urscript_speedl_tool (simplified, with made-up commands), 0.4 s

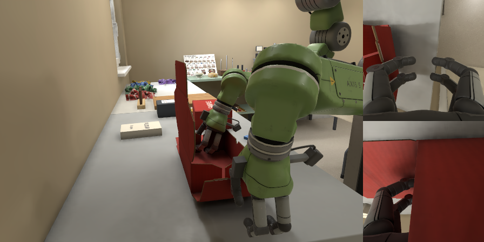R 52 337 787, -45 89 -6, 13 0 -99, 0, tips 19 -9 129, 18 5 129, -18 6 130, -18 -8 130. L 114 286 378, -3 96 29, 13 29 -95, 28, tips 18 22 131, 18 -22 131, -18 -22 131, -18 22 131. Base. Camera 346, -1 28 96, 100 4 0

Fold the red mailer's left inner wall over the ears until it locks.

right: speedl(in_tool([0.000, 0.000, 0.000, 0.00, 0.00, 0.00]), a=5)
right: rq_move(254)
right: set_thumb([0.000, 0.000, 0.000])
right: set_index([0.000, 0.000, 0.000])
right: set_middle([0.000, 0.000, 0.000])
right: set_ring([0.000, 0.000, 0.000])
left: speedl(in_tool([-0.001, -0.106, 0.105, 0.31, -0.01, 0.02]), a=5)
left: rq_move(181)
left: set_thumb([0.000, 0.001, 0.000])
left: set_index([0.000, -0.004, 0.000])
left: set_middle([0.000, -0.004, 0.000])
left: set_ring([0.000, 0.003, 0.000])
set_base([0.000, 0.000, 0.000])
